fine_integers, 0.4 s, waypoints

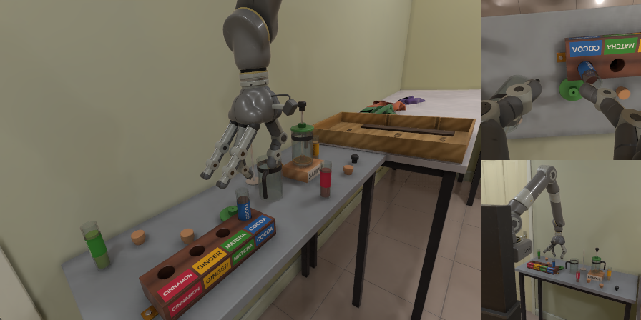R 521 -140 165, 0 1 -100, 30 95 1, 49, tips 0 -37 176, 30 125 157, 0 35 178, -30 125 157. Base. Camera 250 297 382, 56 -75 -36, -82 -56 -10
52056,-13961,16517,4760,31046,171,4916,0,-3738,17565,3034,12464,15710,0,3508,17826,-3034,12463,15711,0,0,0

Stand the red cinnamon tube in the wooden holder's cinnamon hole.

44859,-28649,15826,5333,30954,55,4950,0,-3756,17558,3034,12452,15725,0,3498,17816,-3034,12451,15726,0,0,2
